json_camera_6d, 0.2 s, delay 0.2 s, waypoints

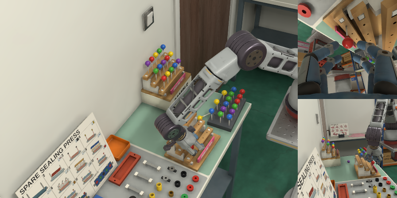R 189 185 1598, 48 34 80, -45 -69 56, 38, tips 19 -25 146, 18 29 146, -18 21 146, -18 -21 146. Base. Camera 1350, -7 -73 -68
{"arm": {"position": [0.189, 0.185, 1.598], "rotation": [-0.753, 0.633, 0.183, -0.446, -0.694, 0.565], "gripper": 0.038, "thumb": [0.019, -0.025, 0.146], "index": [0.018, 0.029, 0.146], "middle": [-0.018, 0.021, 0.146], "ring": [-0.018, -0.021, 0.146]}, "base": [0.000, 0.000, 0.000]}

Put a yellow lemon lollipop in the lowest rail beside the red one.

{"arm": {"position": [0.196, 0.161, 1.596], "rotation": [-0.752, 0.634, 0.181, -0.447, -0.691, 0.568], "gripper": 0.033, "thumb": [0.019, -0.024, 0.147], "index": [0.018, 0.025, 0.147], "middle": [-0.018, 0.024, 0.146], "ring": [-0.018, -0.023, 0.146]}, "base": [0.000, 0.000, 0.000]}
